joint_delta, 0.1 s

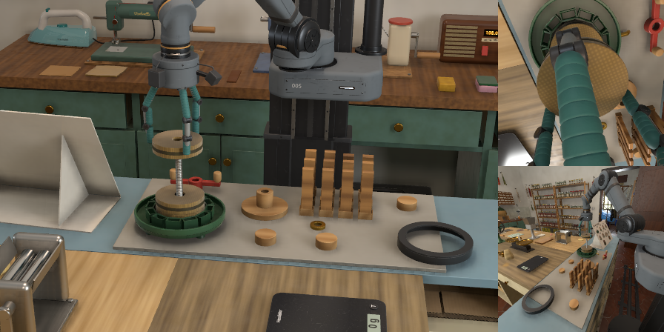R joints 11 23 34 85 -20 71 7, 553 -263 212, 0 -1 -100, -87 -50 0, 107. Torso joints 855. Camera 2239 97 894, -91 -11 -40, -12 99 1

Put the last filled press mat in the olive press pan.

R500501498503503499498492
